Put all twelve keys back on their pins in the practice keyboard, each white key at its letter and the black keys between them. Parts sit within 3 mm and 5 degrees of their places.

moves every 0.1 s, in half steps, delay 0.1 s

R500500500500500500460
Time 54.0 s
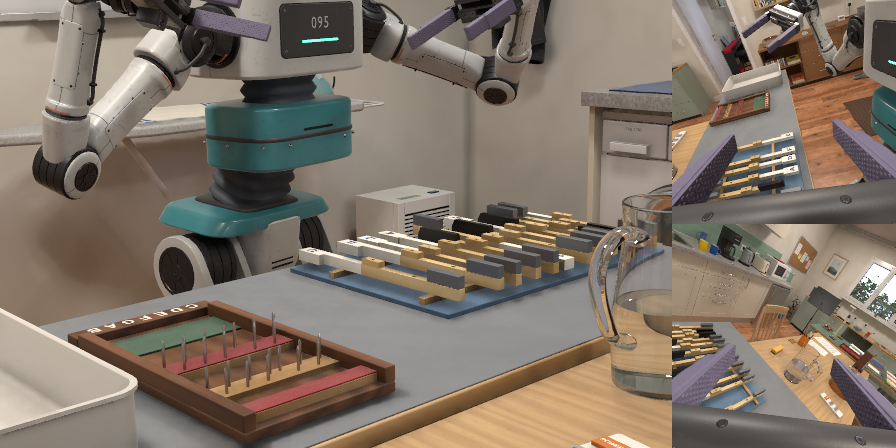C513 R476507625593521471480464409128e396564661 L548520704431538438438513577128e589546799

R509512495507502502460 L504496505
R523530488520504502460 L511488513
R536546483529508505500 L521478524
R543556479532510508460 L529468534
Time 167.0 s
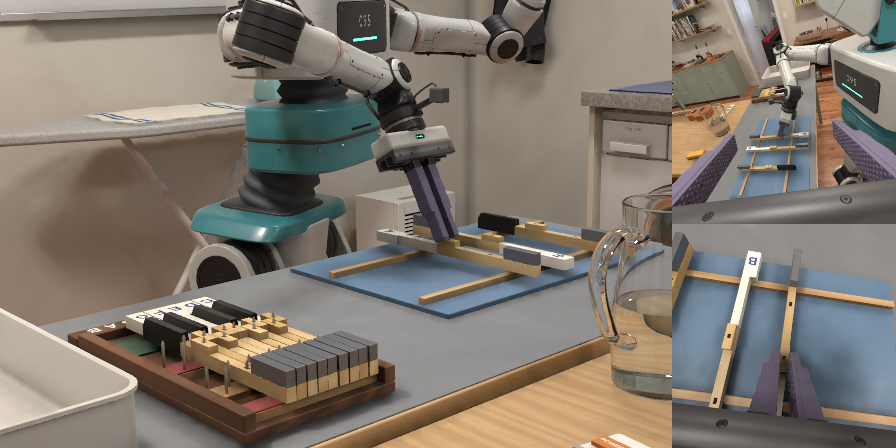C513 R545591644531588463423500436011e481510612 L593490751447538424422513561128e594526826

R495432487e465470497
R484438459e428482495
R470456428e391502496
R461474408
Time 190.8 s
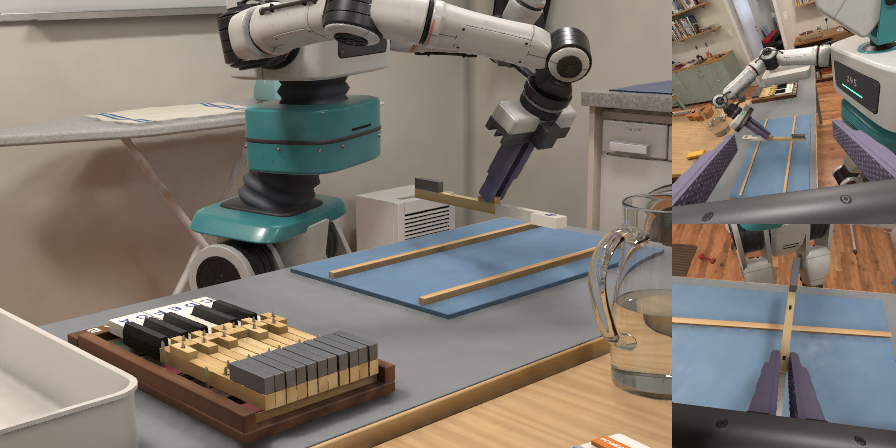C513 R560575647471583548586500552012e507503622 L593490751447538424422513561128e594526826

R438474431503544501500
R435490423503546501500
R434496421501550502500e385502468
R434500421500552500500
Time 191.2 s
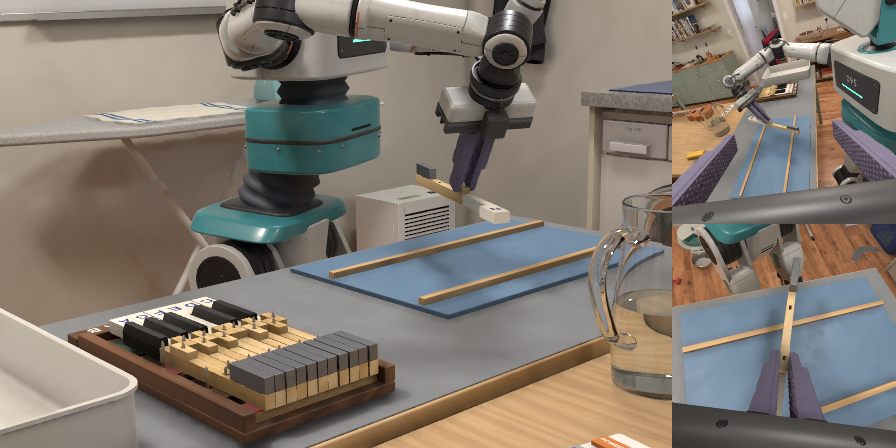C513 R546571631490582556598500518012e481503613 L593490751447538424422513561128e594526826

R435500423500554500500
R436500421501556502500
R436500419501558502500
R437500418498560501500
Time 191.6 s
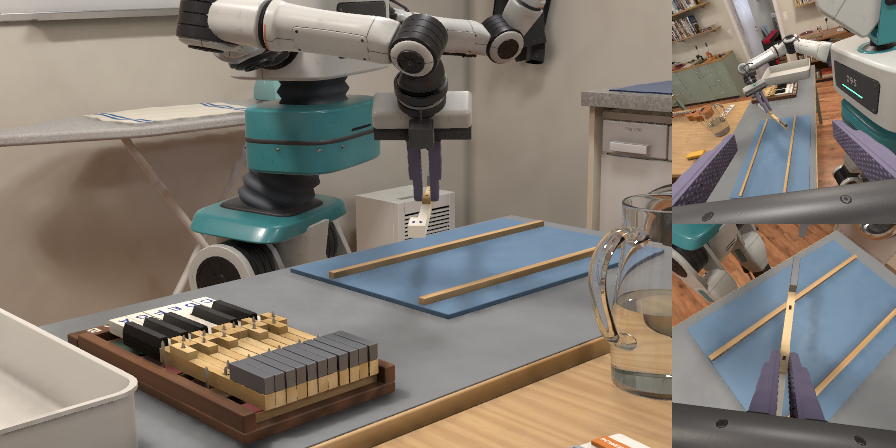C513 R531571614515582556597500475012e456508612 L593490751447538424422513561128e594526826

R437500418498562501500
R437500416500562500500
R436500414500562500500
R436500414501564502500
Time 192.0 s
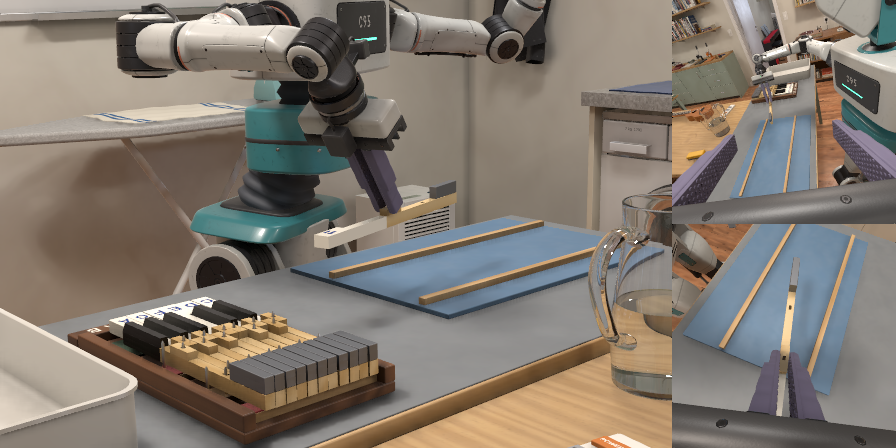C513 R517571596539582542574500433012e435517618 L593490751447538424422513561128e594526826

R434500413501564502500e439546536
R433500411500564500500e447546536
R434500413500564500500e456538532
R431500412500562500500e464528530
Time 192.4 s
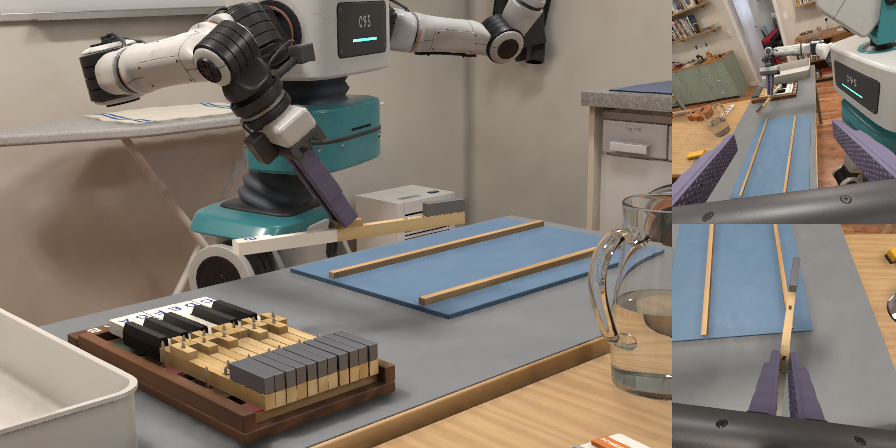C513 R502571577554582519533501406012e423527625 L593490751447538424422513561128e594526826

R430498410498560501500e473522524
R429500411498560501500e478516521
R429500411500560500500e483510517
R425500412500558500500e488502508
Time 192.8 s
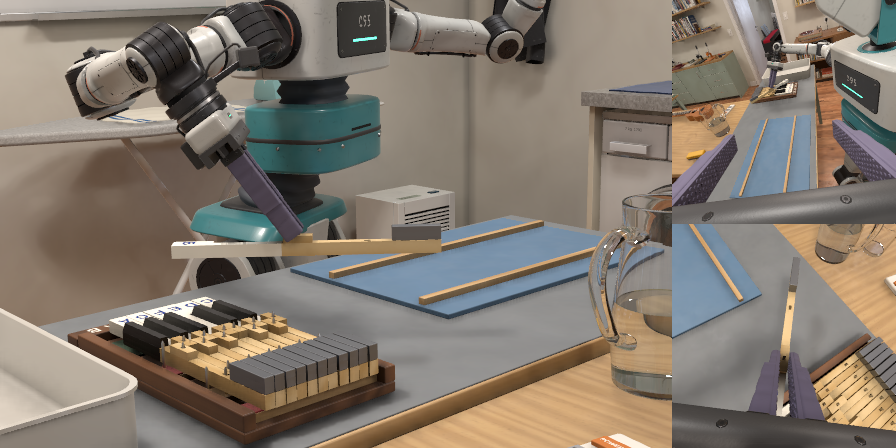C513 R486571557557582493487501401012e418530630 L593490751447538424422513561128e594526826

R424498410498554501500e495502504
R425500412499552503500
R425502412499550503500
R423506413498548501500
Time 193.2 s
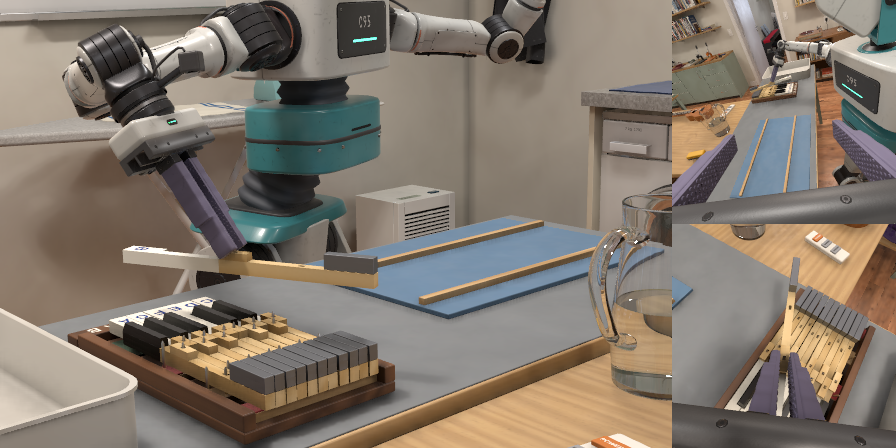C513 R468572538549582472449501414012e418529629 L593490751447538424422513561128e594526826

R426512416498544501500e519488483
R440528432498538501500e518498485
R457538449498532501500
R476540473498520501500
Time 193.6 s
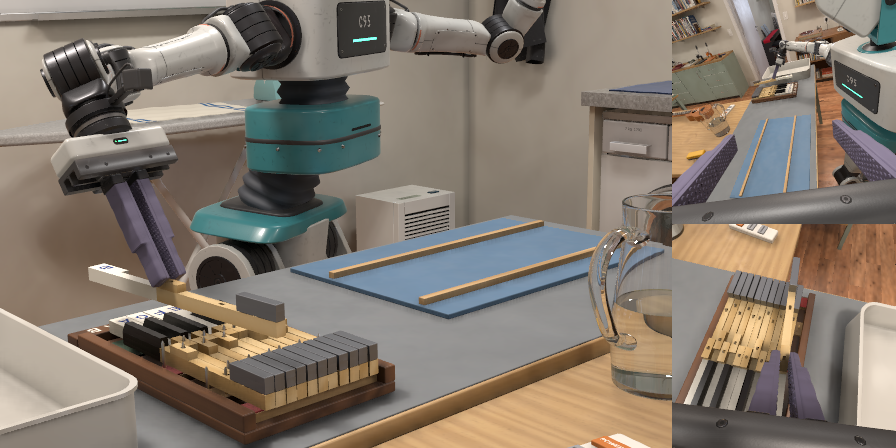C513 R454577524539582458426501433012e422528627 L593490750447538424422513561128e594526826

R494532489
R502518499
hold
hold
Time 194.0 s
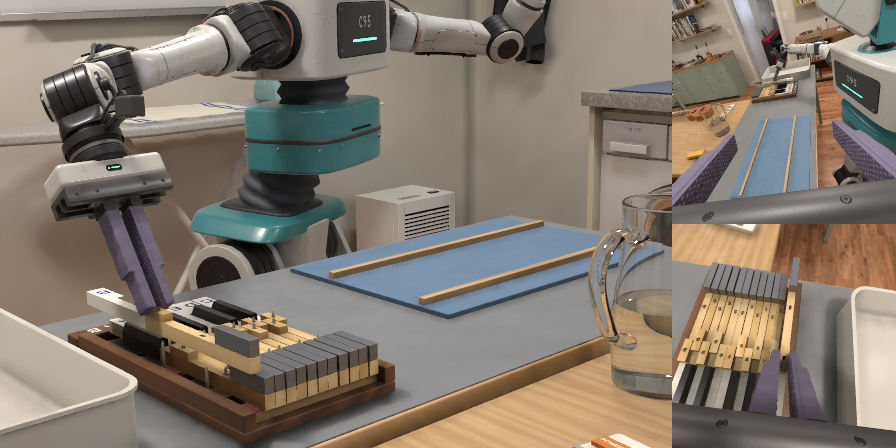C513 R454582522537582456424500435012e422528627 L593490751447538424422513561128e594526826

hold
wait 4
R502506499
R502514499
R500522500
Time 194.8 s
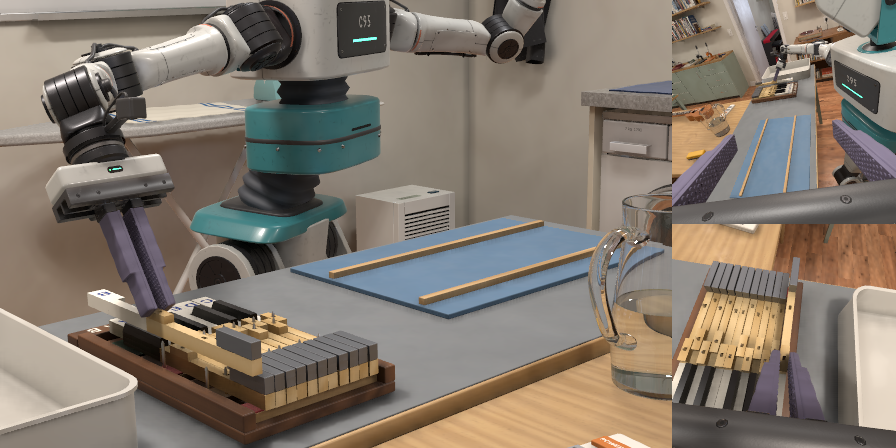C513 R454583522537582457424500435012e422528626 L593490751447538424422513561128e594526826

R500526500
R498528501
R498526501
R498524501
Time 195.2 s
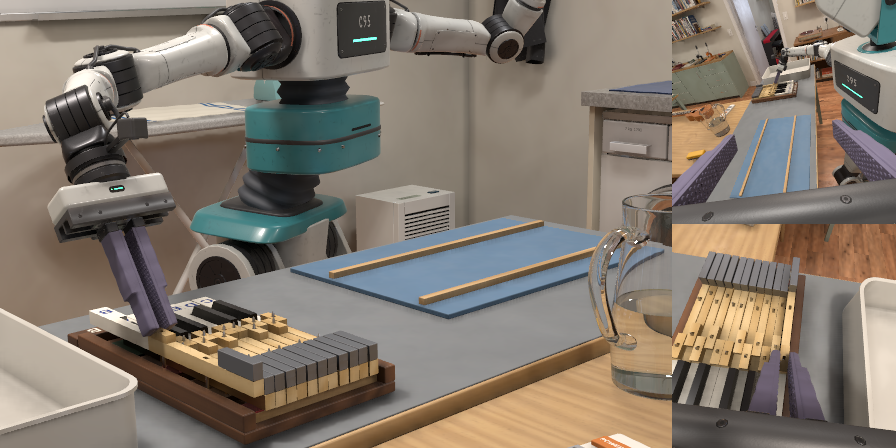C513 R454589522537582457424500435012e422529626 L593490751447538424422513561128e594526826

R500520500
hold
R502502499
hold
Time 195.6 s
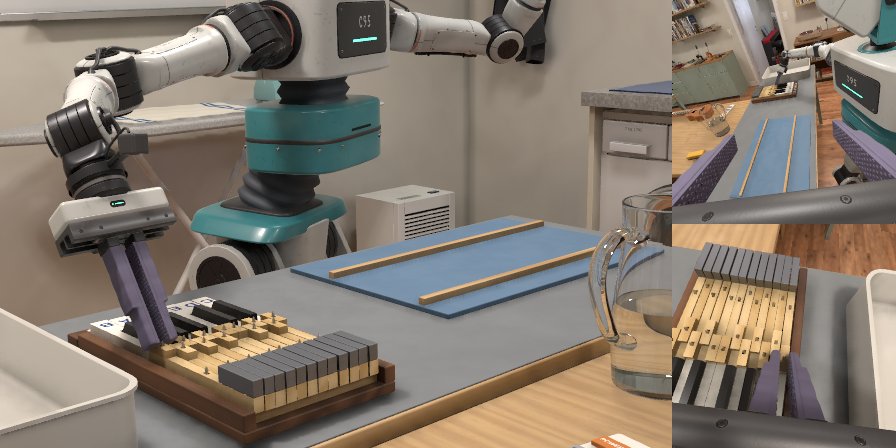C513 R454592522537582457424500435012e423529626 L593490751447538424422513561128e594526826

hold
R500500500500500500510
R500500500500500500504
hold
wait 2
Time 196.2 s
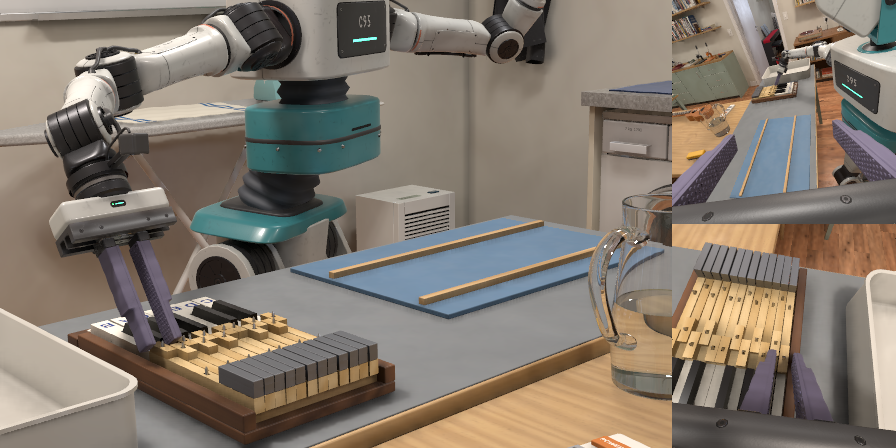C513 R454592522537582457424500435021e423529626 L593490751447538424422513561128e594526826

hold
hold
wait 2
R500488500
R500474500
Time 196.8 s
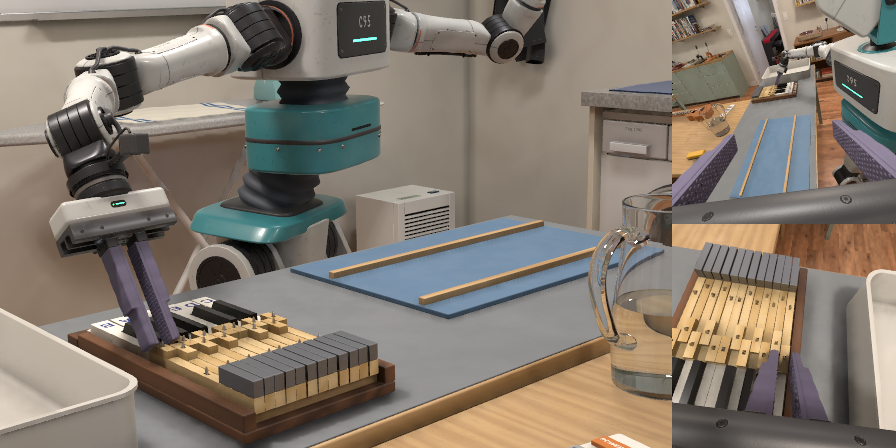C513 R454591522537582457424500435016e422529626 L593490751447538424422513561128e594526826

R501452502
R498432507e491494503
R495420523e479502514
R490418539e467506526
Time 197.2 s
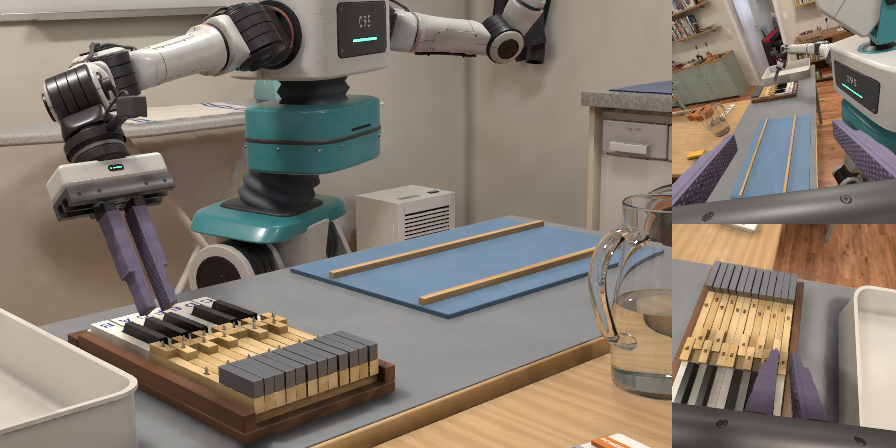C513 R454577525537582457424500435016e420528628 L593490751447538424422513561128e594526826

R484426558e457514540
R483438572
R483448572
R484458565502500499500
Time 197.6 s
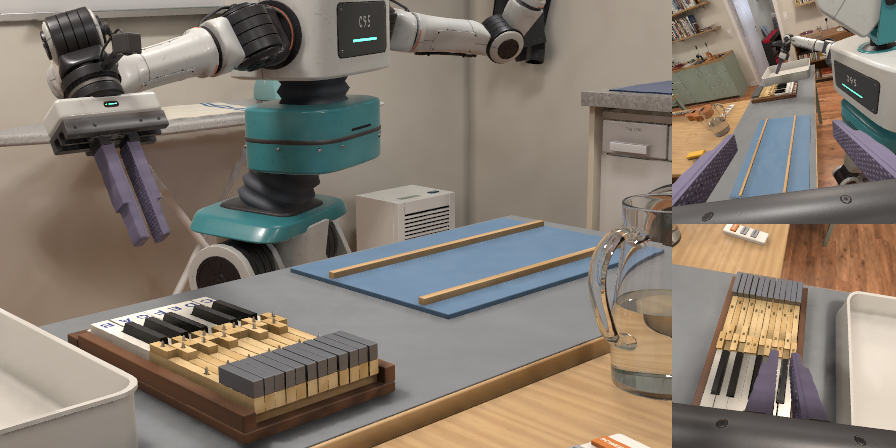C513 R450563539537582456424499435016e410531638 L593490751447538424422513561128e594526826

R491472546
R495484527
R498494513
hold
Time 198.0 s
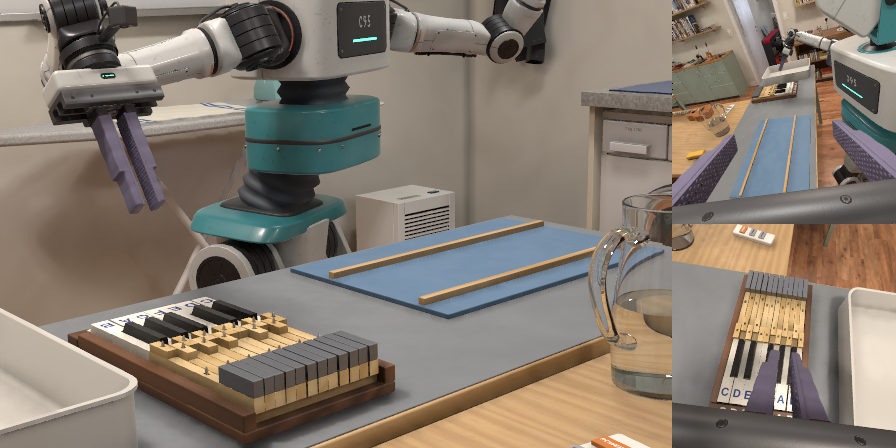C513 R448558546537582456424500435016e407532643 L593490751447538424422513561128e594526826

hold
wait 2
R502500499500500500540
R502500499500500500540
R500500500500500500540
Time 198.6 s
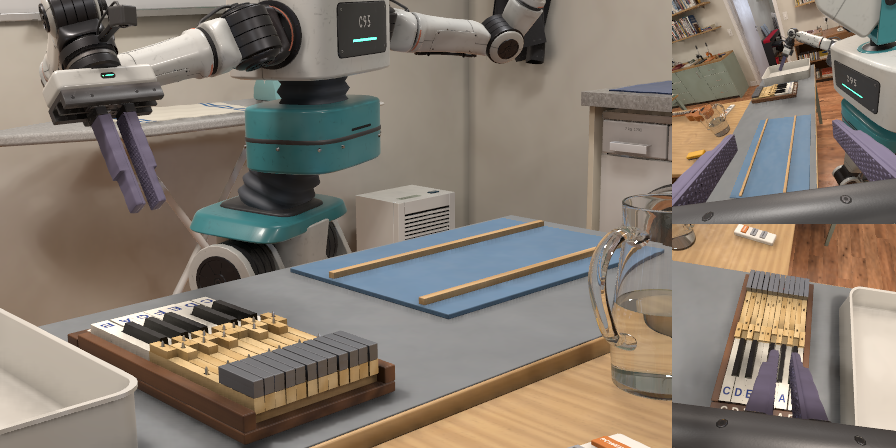C513 R449558546537582457424500435025e407532642 L593490751447538424422513561128e594526826

R500500500500500500540
R500500500500500500540
R500500500500500500540
R500500500500500500540
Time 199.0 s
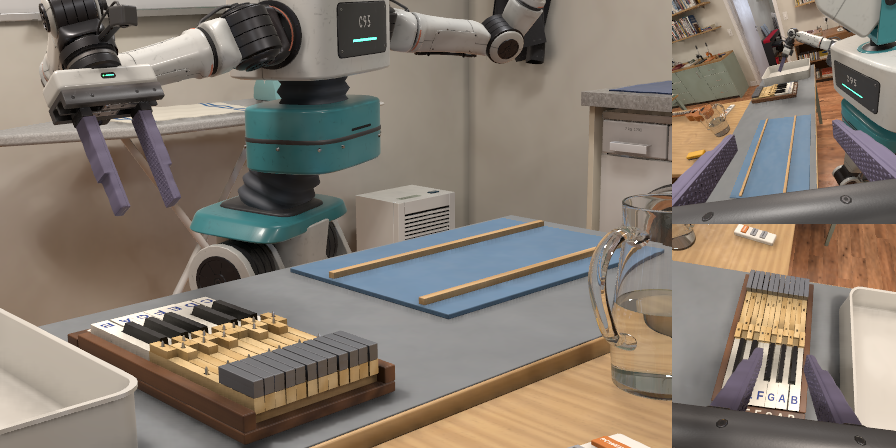C513 R449558546537582457424500435069e407532642 L593490751447538424422513561128e594526826

R500500500500500500540
R500500500500500500537
hold
hold
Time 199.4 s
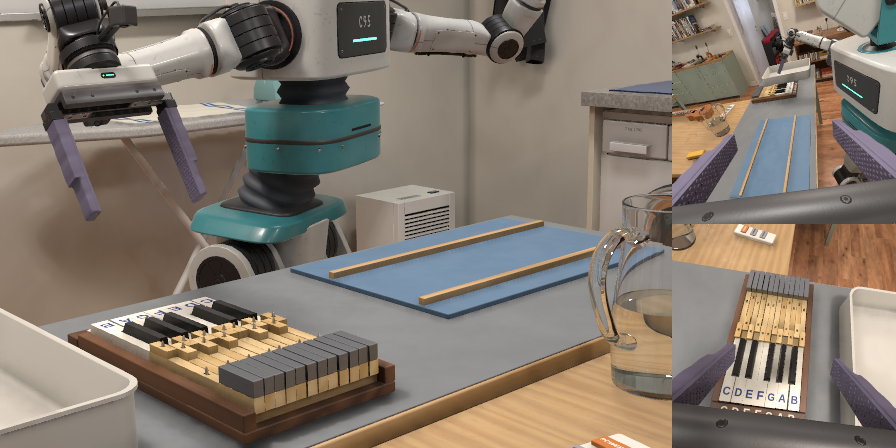C513 R449558546537582457424500435128e407532642 L593490751447538424422513561128e594526826

hold
hold
hold
hold
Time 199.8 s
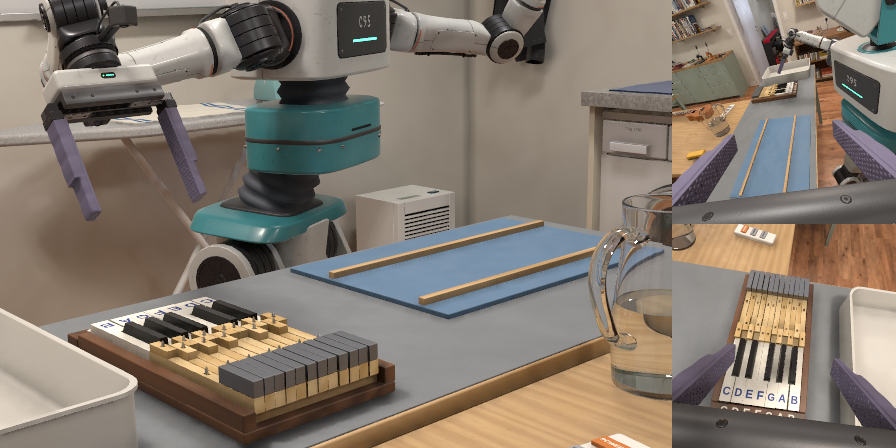C513 R449558546537582457424500435128e407532642 L593490751447538424422513561128e594526826

hold
hold
hold
hold
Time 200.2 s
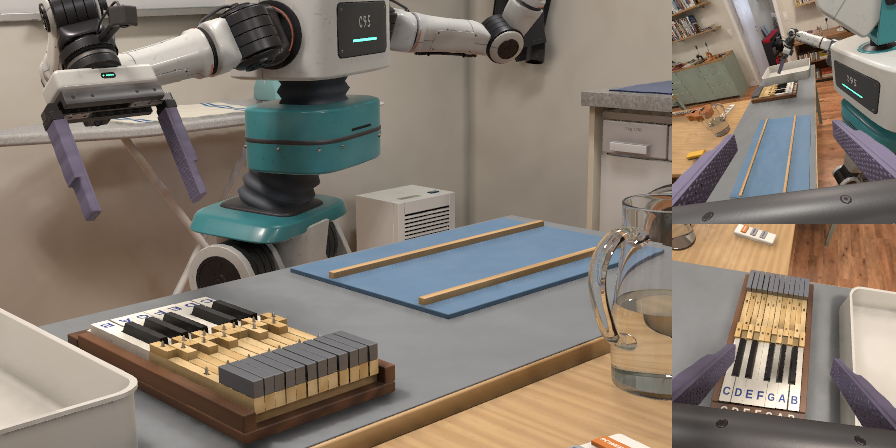C513 R449558546537582457424500435128e407532642 L593490751447538424422513561128e594526826

done
